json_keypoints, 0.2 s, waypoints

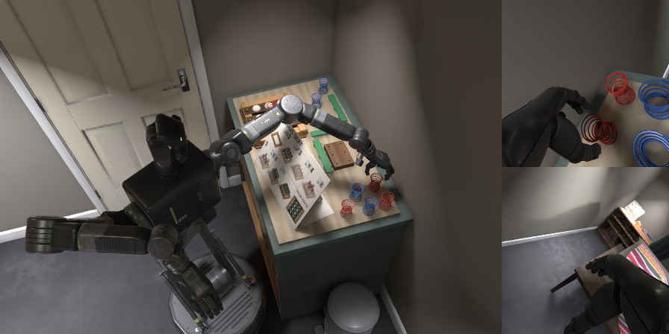R 398 -175 463, 0 0 -100, 100 0 0, 96, tips 15 -12 123, 21 106 124, 4 106 125, -13 107 122, -28 104 102. L 369 735 110, -1 0 -100, -86 -51 0, 61, tips 15 -9 124, 24 -85 125, 7 -84 125, -10 -40 66, -21 -39 59. Base. Camera 871 -322 1607, -49 37 -79, 68 73 -8
{"right": {"points": [398.1, -174.8, 583.4, 340.0, -174.6, 463.4, 456.0, -174.6, 463.3], "thumb": [14.9, -12.0, 123.1], "index": [21.1, 105.6, 124.2], "middle": [3.9, 106.3, 125.3], "ring": [-12.5, 106.7, 121.6], "little": [-28.2, 104.4, 102.2]}, "left": {"points": [369.9, 735.4, 229.8, 334.4, 714.8, 110.0, 404.2, 756.0, 109.6], "thumb": [14.7, -8.6, 124.2], "index": [24.2, -85.0, 125.3], "middle": [6.6, -84.3, 125.1], "ring": [-9.8, -40.4, 65.8], "little": [-21.3, -39.3, 59.2]}, "base": [0.0, 0.0, 0.000]}

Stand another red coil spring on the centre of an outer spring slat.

{"right": {"points": [398.0, -174.1, 583.0, 339.9, -174.1, 463.1, 455.9, -174.1, 463.0]}, "left": {"points": [370.0, 738.2, 213.8, 334.3, 717.6, 94.0, 404.1, 758.8, 93.6], "thumb": [14.8, -9.0, 124.2], "index": [24.2, -85.2, 125.3], "middle": [6.6, -84.5, 125.1], "ring": [-9.8, -40.4, 65.3], "little": [-20.7, -38.4, 58.6]}, "base": [-0.2, 0.1, 0.000]}
